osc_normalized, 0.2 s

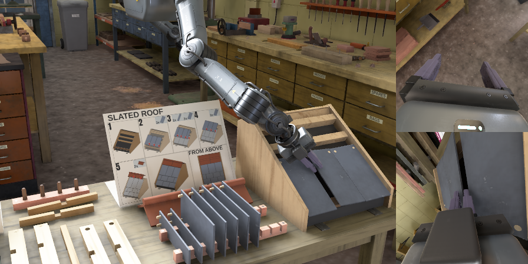R 213 -794 134, 69 -12 -71, -63 38 -68, 11. L 428 382 140, 55 -38 -74, -75 -61 -25, 94. Base. Camera -597 -1732 671, 39 85 -35, 91 -41 1

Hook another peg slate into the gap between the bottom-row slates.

[-0.003, -0.002, -0.003, 0.002, -0.002, 0.010, 0.55, 0.000, 0.000, 0.000, 0.000, 0.000, 0.000, -1.00, 0.000, 0.000, 0.000]
